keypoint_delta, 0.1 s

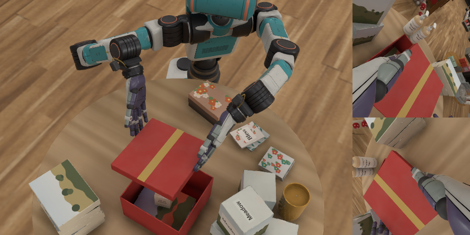R -58 964 716, 71 18 -68, -43 88 -21, 26, tips 55 104 74, 27 141 92, 4 149 98, -18 141 93, -40 120 81. L 46 961 657, -96 23 16, -1 -60 80, 27, tips 56 -104 75, 27 -141 91, 4 -150 97, -18 -142 92, -40 -120 81. Camera 1204, 1 80 60, 100 -1 0

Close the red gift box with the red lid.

R504503497496503499510478503t500500499i500500500m499491510r500491509l500500500 L492504503500494501497490509t500500500i500500500m500504504r499506507l499505506
